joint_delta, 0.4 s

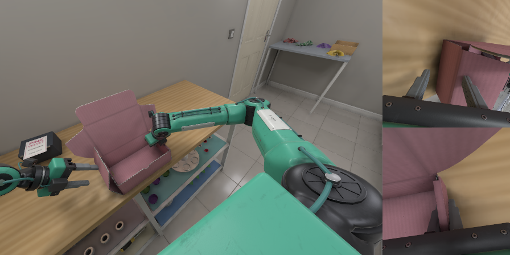R joints 71 44 -84 111 51 -74 62, 614 -161 26, 45 8 -89, 17 -99 0, 10. L joints 85 54 -98 113 -77 42 -121, 547 119 86, 11 -66 -74, 12 -73 67, 60. Torso joints 630. Base. Head -34 43. Camera 122 -46 567, 61 -41 -68, -56 -83 0

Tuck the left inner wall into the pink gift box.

R492500496497485511505499 L514431490480459496574501 B500500500
